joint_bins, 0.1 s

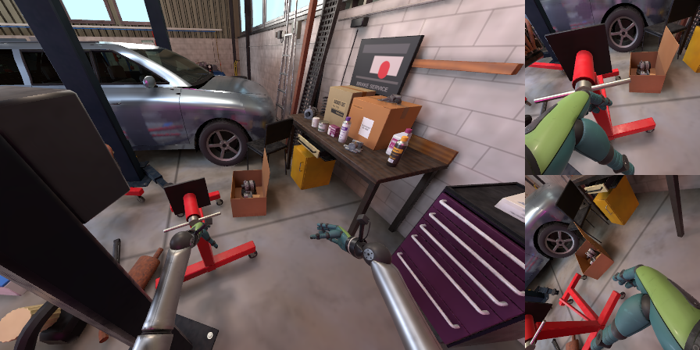R joints 16 20 -16 92 49 -49 69, 610 -113 875, 20 91 -36, 84 -35 -42, 96, tips 15 -12 123, 21 106 124, 4 106 125, -13 107 122, -28 104 102. L joints 6 7 13 94 8 -56 39, 571 340 777, 32 -35 -88, -74 -68 0, 96, tips 15 12 123, 21 -106 124, 4 -106 125, -13 -107 122, -28 -104 102. Camera 136 17 1468, 80 16 -58, 19 -98 0

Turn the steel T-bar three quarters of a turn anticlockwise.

128 128 128 128 128 128 128 255 128 128 128 128 128 128 128 128 128 128 128 128 128 128 128 131 127 126 122 127 128 118 255 128 128 128 128 128 128 128 128 128 128 128 128 128 128 128
